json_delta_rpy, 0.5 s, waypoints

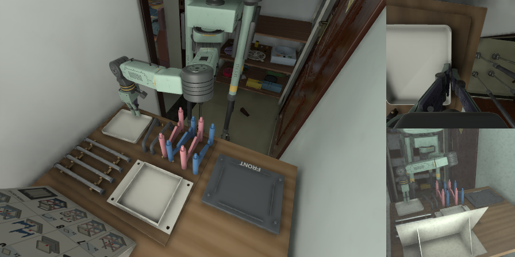R 495 -277 33, 0 0 -100, -100 0 0, 2. Base. Camera 1006 213 643, -62 -23 -75, -34 94 0

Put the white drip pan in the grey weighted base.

{"arm": {"position": {"x": 7.2, "y": 29.5, "z": 101.8}, "grip": 0.00}, "base": {"forward": -0.2, "left": 0.1, "turn_left": 0.0}}
